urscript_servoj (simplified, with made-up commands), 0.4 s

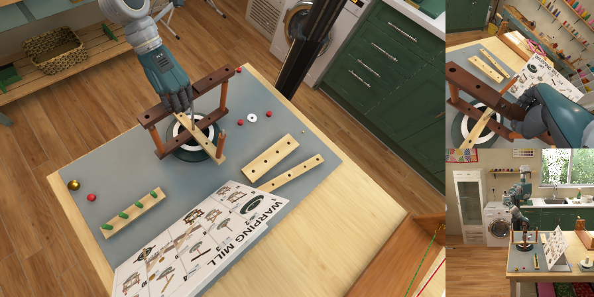R joints 84 63 -90 40 129 -75 -78, 574 -517 270, -2 1 -100, 66 75 0, 27, tips 15 26 125, 21 67 125, 4 68 125, -12 68 121, -28 65 110. Torso joints 898. Base. Camera 909 -408 726, -42 3 -91, -10 99 9
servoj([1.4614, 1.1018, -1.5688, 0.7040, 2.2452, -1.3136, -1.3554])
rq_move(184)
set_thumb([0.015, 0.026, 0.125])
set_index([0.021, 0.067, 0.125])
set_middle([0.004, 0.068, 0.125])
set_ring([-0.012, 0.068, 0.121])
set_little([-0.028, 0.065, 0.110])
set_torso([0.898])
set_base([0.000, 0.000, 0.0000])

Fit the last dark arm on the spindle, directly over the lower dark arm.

servoj([1.4554, 1.0842, -1.5660, 0.6727, 2.2517, -1.3295, -1.3528])
rq_move(223)
set_thumb([0.015, 0.047, 0.118])
set_index([0.021, 0.054, 0.122])
set_middle([0.005, 0.062, 0.123])
set_ring([-0.012, 0.064, 0.120])
set_base([0.000, 0.000, -0.0001])
